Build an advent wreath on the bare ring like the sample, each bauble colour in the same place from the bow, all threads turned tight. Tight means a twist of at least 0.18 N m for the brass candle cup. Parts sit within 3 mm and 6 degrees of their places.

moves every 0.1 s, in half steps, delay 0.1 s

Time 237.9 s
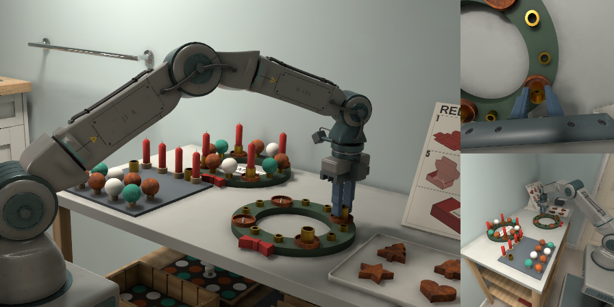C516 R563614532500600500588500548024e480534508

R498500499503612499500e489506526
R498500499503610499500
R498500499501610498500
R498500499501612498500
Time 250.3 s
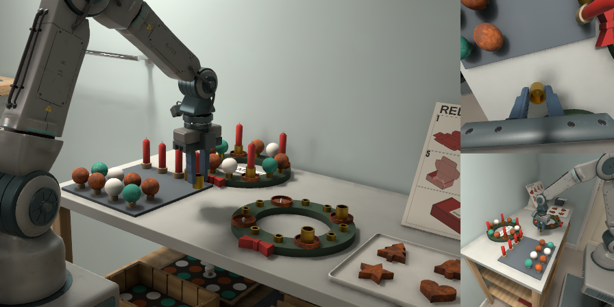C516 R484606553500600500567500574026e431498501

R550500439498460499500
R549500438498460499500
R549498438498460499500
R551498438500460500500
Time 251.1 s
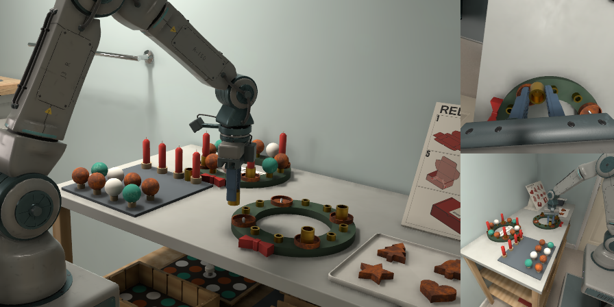C516 R505606528500600500517500599026e440498494

R526518469498484499500
R511516486500492500500
hold
hold
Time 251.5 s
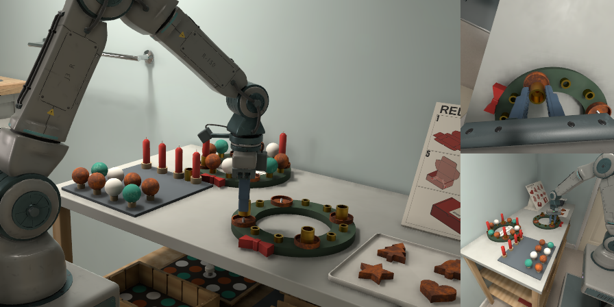C516 R508609524500600500509500600026e443499494

R500498500
hold
R498504499
R498508499
R498510499
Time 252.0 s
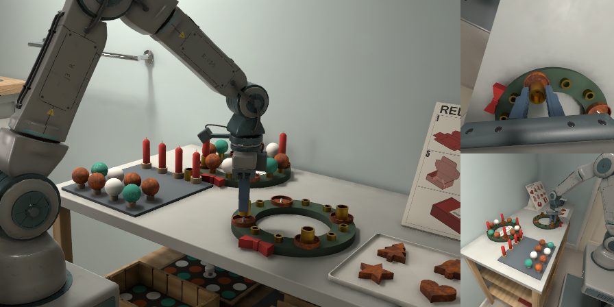C516 R508609524500600500509500600026e443499494

R500510500
R500510500
R500510500
R500508500
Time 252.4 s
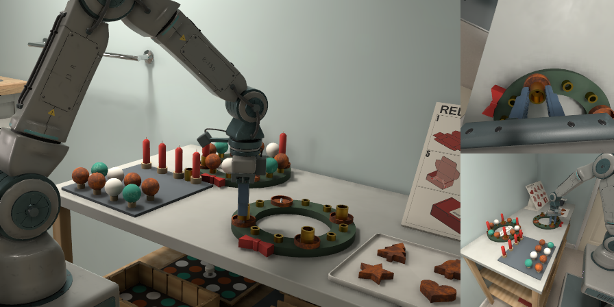C516 R508612524500600500509500600026e444500494

R500508500
hold
hold
R499502502500542500500
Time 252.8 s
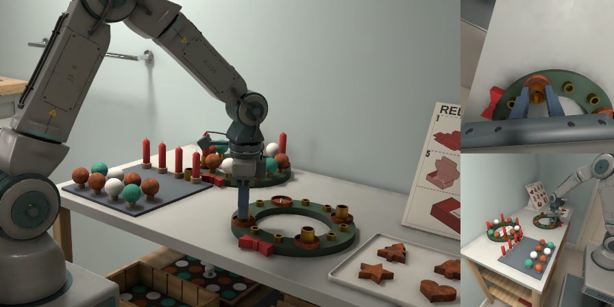C516 R508613524500600500509500600026e444500495

R499502502502586501500
R500502500503610499500
R498502499503610499500
R498502499502612501500
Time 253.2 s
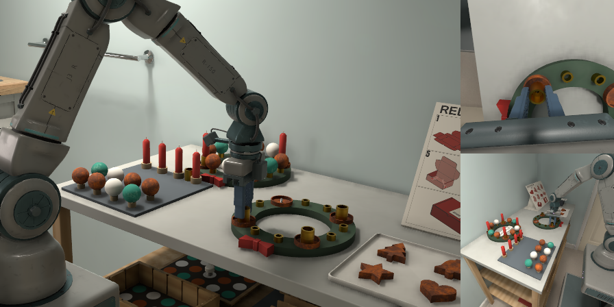C516 R508613524500600500561500579026e443500498

R498502499502612501500e485506528
R498502499500612500500
R497502498500610500500
R497502498502610501500
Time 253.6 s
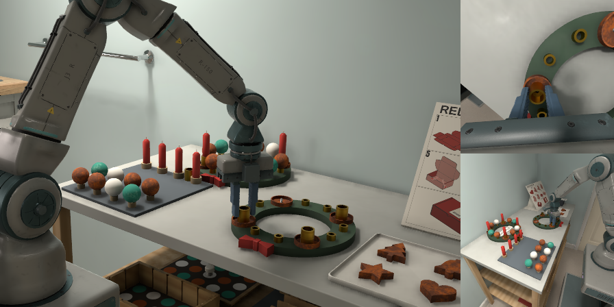C516 R508613524500600500599500513026e440502503

R497502498502612501500
R495502497502612501500
R494502499501612503500e484512535
R494502499501612503500
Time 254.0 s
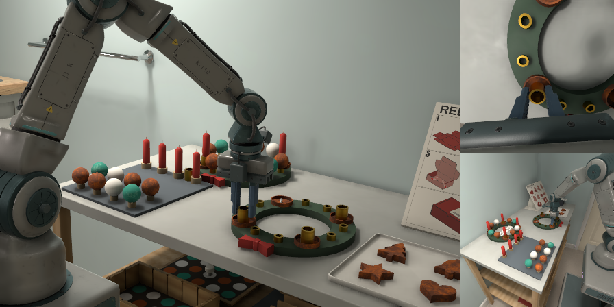C516 R509613524501600500580500440026e437503508

R494502499501612503500
R494502499501612503500
R494502499501610503500e484518542
R493502500502610501500
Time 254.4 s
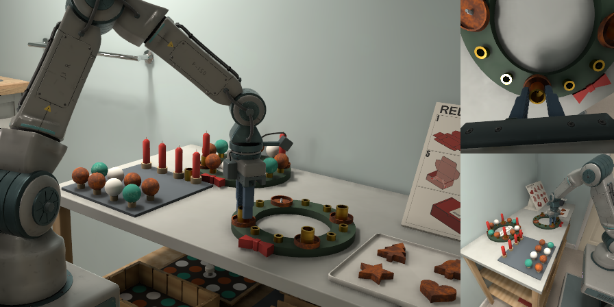C516 R509613524501600500514500401026e434506516

R493502500502612501500
R493502500502612501500
R493502500502612501500e484530546
R493502500502610501500
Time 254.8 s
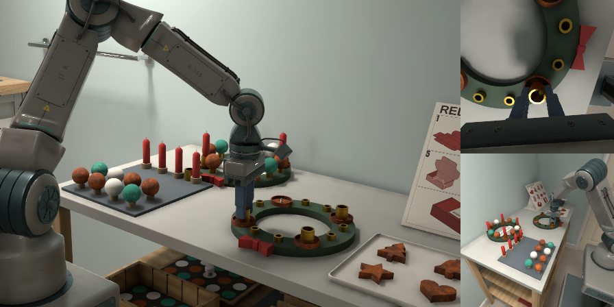C516 R509613523501600499441500420026e431511524

R495502501502610501500
R495502501502612501500
R495502501502612501500e486540547
R495502501502610501500
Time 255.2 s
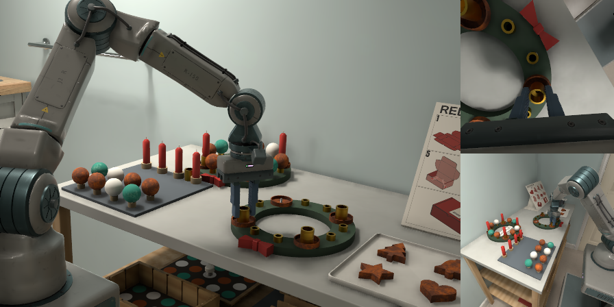C516 R508613523500600499401500485026e428518533

R496502502503604499500
R496502502502568501500
R496502502500528500500
R496502502500506500500
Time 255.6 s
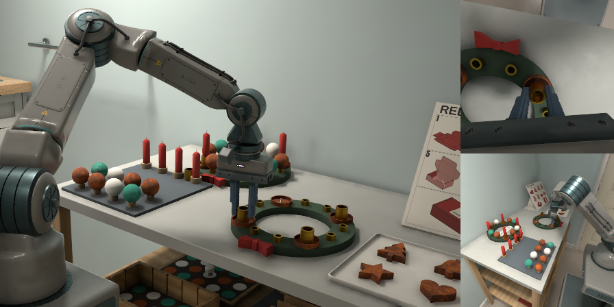C516 R508613523500600500409500541026e427523539

hold
R500500500
hold
hold
hold
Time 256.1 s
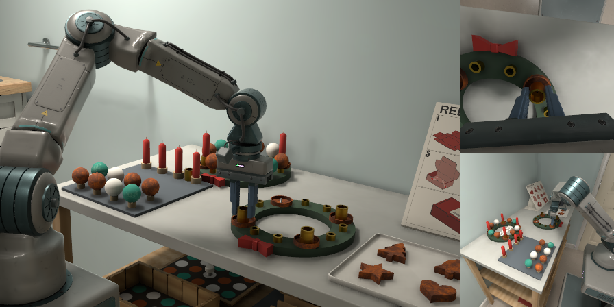C516 R508613523500600500410500543026e427523539

R499500502500498500510
R499500502500498500509
R500500500500498500500
R500500500500466500500
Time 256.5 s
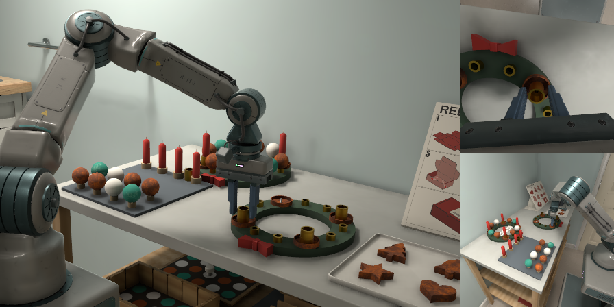C516 R508613524500600500409500541035e427523538

R498502499500424500500
R497502501500396500500
R500500500500390500500e513464459
R500500500499390502500
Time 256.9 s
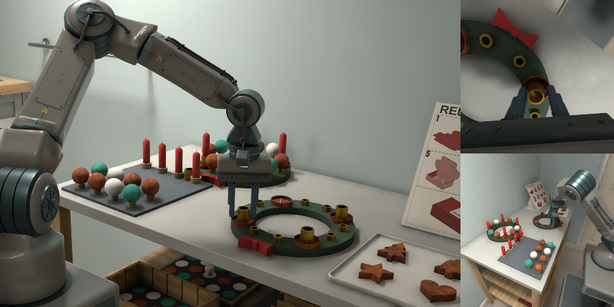C516 R508613524500600500402500479035e429516531

R500500500498390499500
R500500500498390499500
R500498500500390500500
R500500500499390502500e518476459
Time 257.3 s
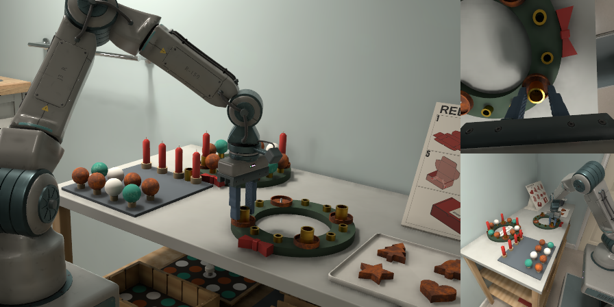C516 R508613524500600500445500416035e432509522

R500500500500388500500
R500500500498388499500
R501498498498390499500
R500498500498390499500e514486469
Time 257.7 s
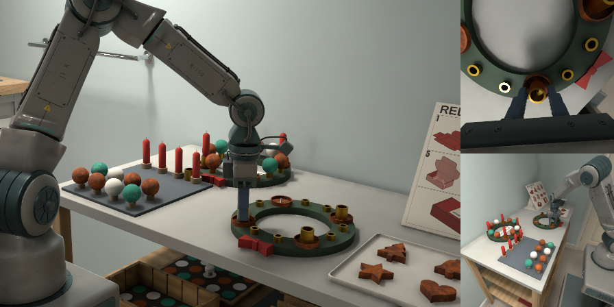C516 R508613524500600500521500402035e435505513

R499500502500390500500
R500500500500390500500
R501500498498390499500
R500500500498390499500
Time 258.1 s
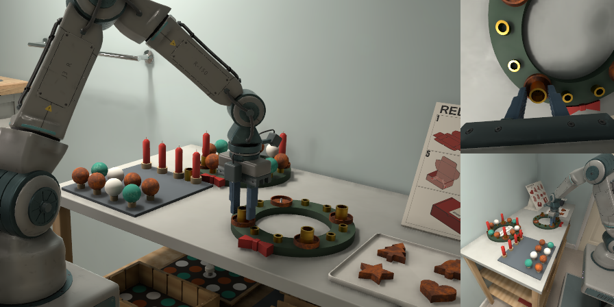C516 R508613524500600500584500445035e438502507

R499500502497390501500
R500500500497390501500e511496478
R500500500500390500500
R500500500500388500500
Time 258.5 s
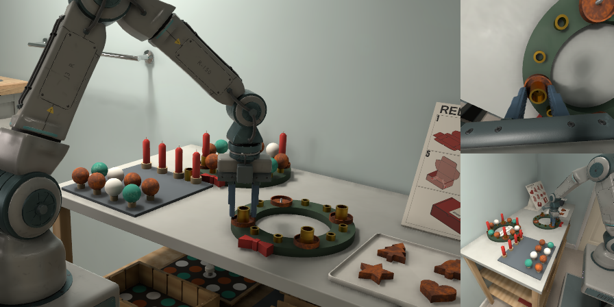C516 R508613524500600500598500520035e441501501

R501498498500388500500
R500500500498390499500
R500500500498390499500
R500500500498390499500e508498486
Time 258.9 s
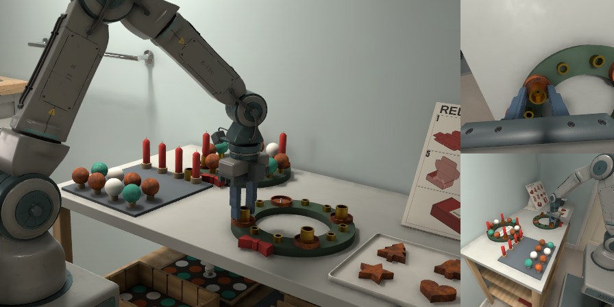C516 R508613524500600500555500584035e443500496

R502498501500392500500
R499500502500424500500
R500500500500466500500
hold
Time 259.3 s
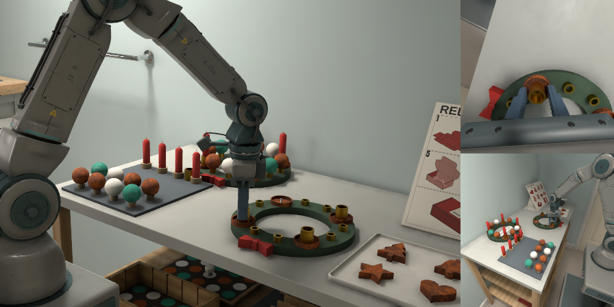C516 R508613524500600500504500600035e445500494

hold
R500500500500502500495
hold
R500500500500500500495
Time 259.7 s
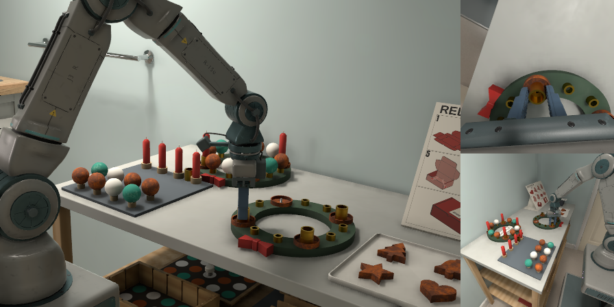C516 R508613524500600500505500600030e445500494

hold
R500500500500500500495
hold
R500500500500504500495
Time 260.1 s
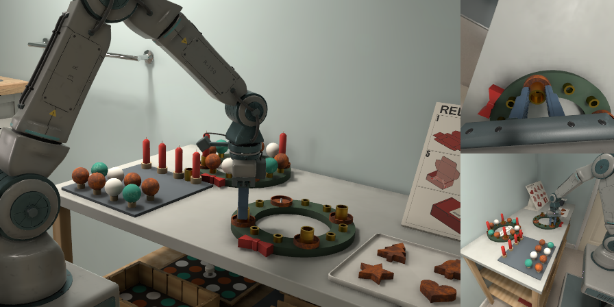C516 R508613524500600500504500600026e445500494

R500500500500536500504
R500500500500576500500
R500500500502602501500
R500500500502610501500
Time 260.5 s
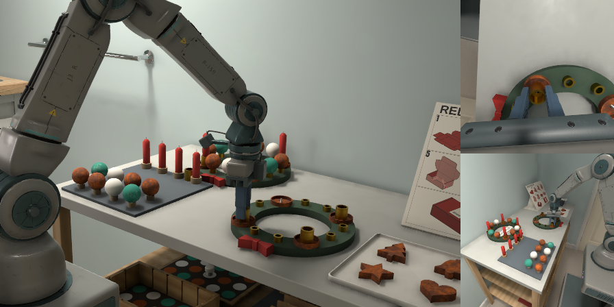C516 R508613524500600500547500588025e444500496

R501500498502612501500
R499500497503612499500e485504526
R499500497503612499500
R499500497500612500500
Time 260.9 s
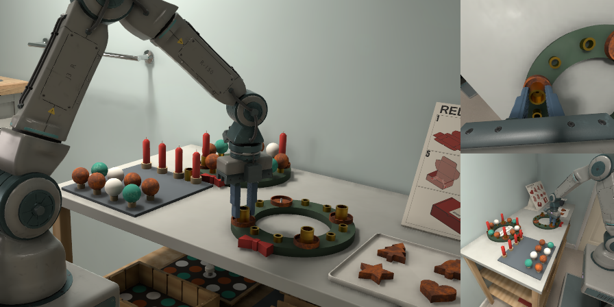C516 R508613524500600500596500529025e441501501

R498500499500610500500
R497500498502610501500
R497500498502612501500
R497500498500612500500e483510532
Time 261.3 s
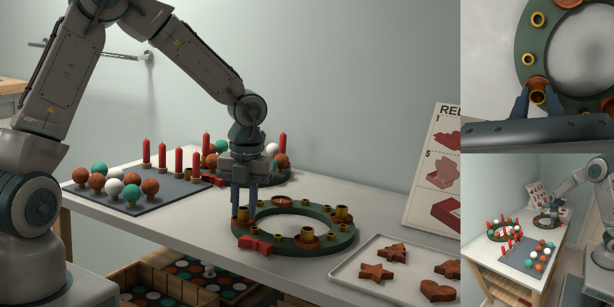C516 R508613524500600500588500453025e439502506

R497500498500610500500
R497500498500610500500
R497500498502612501500e483514536
R497500501502612501500
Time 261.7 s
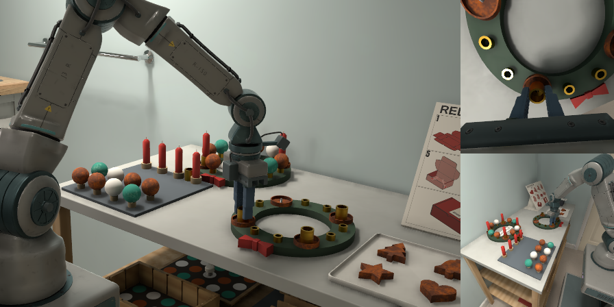C516 R508613524500600500529500404024e436505513

R498500499500610500504
R498500499502610501500
R498500499502612501500e483524544
R498500499502612501500
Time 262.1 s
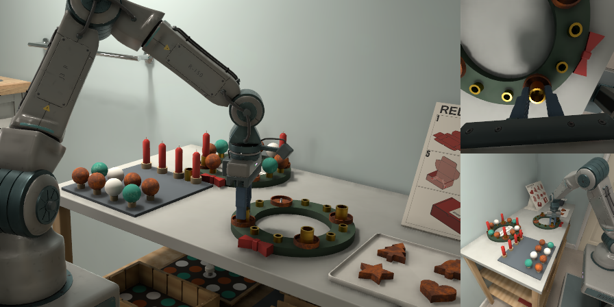C516 R508613524500600500452500412024e432509521

R498500499502610501500
R498500499502610501500
R498500499502612501500e484534546
R496500500500612500500
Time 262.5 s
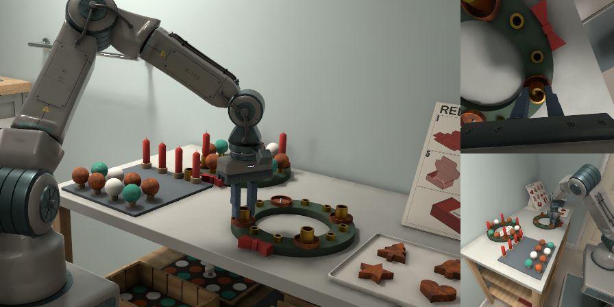C516 R508613524500600500404500472024e429515530

R496500500500610500500
R497500498501608498500
R498500499501576498500
R498500499500534500500
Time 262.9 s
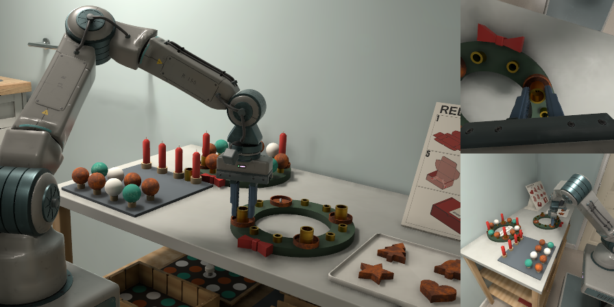C516 R508613524500600500408500540024e427522538

hold
R498500499500500500500
R498500499500500500511
hold
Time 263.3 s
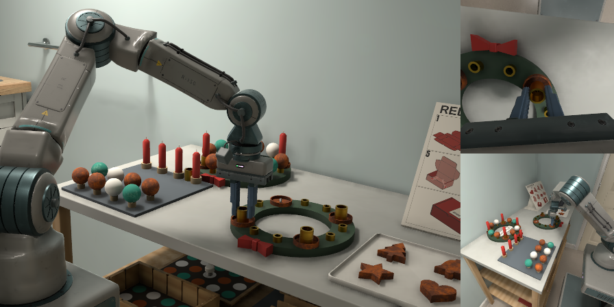C516 R508613524500600500410500544032e427523538

R498500499
hold
R500500500500496500500
R500500500500464500500e502490492
R500500500500422500500
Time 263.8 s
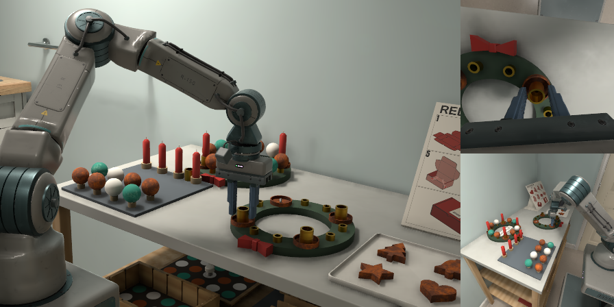C516 R508613524500600500409500541035e427522537

R500500500500396500500
R501500498500390500500
R500500500500390500500e511466458
R500498500498390499500
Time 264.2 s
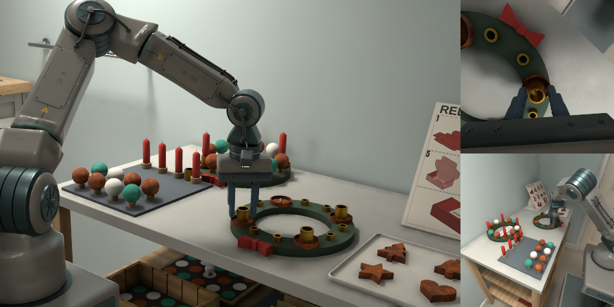C516 R508613524500600500404500471035e430514529

R500498500498390499500
R501498498500390500500
R501500498499390502500
R500500500498388499500e515480463
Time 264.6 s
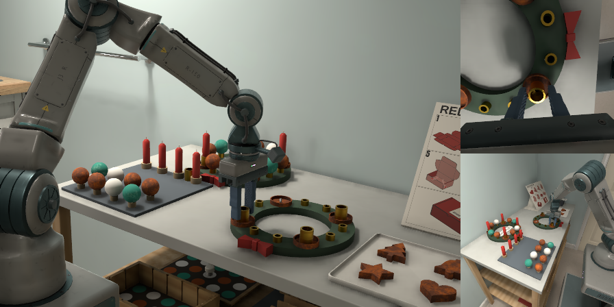C516 R508613524500600500453500412035e433508519

R499500502498388499500
R500500500498390499500
R501500498500390500500
R500500500500390500500
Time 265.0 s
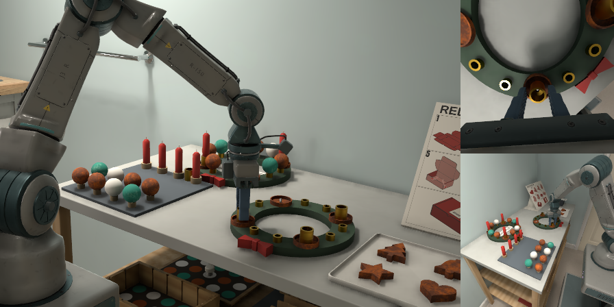C516 R508613524501600500529500404035e436504512

R500498500498390499500
R500498500498390499500e512492477
R500500500497390501500
R500500500497390501500
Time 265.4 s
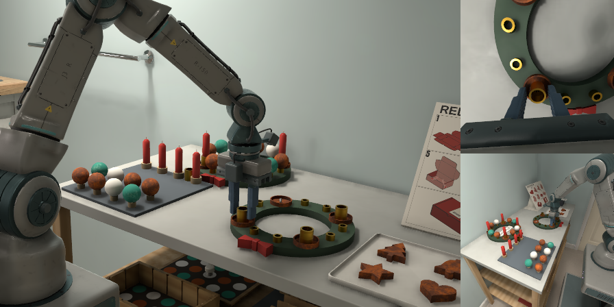C516 R508613524500600500588500453035e439502506

R500500500500390500500
R500500500500390500500
R500500500498388499500
R500498500498388499500
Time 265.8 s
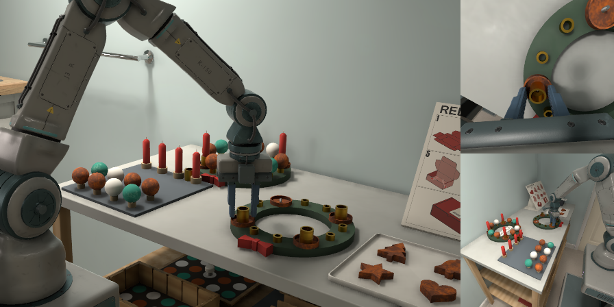C516 R508613524500600500596500529035e442501500

R501500498500390500500
R501500498500394500500e509498485
R500500500498424499500
hold
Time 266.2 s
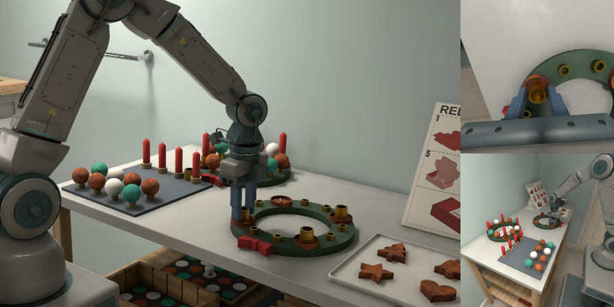C516 R508613523500600500550500587035e443500497

R500500500500492500500
hold
hold
R500500500500502500495
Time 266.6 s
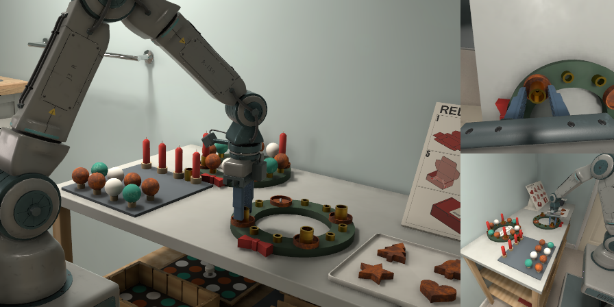C516 R508613524500600500542500591035e443500496

hold
R500500500500500500495
R500500500500500500495
hold
R500500500500500500495
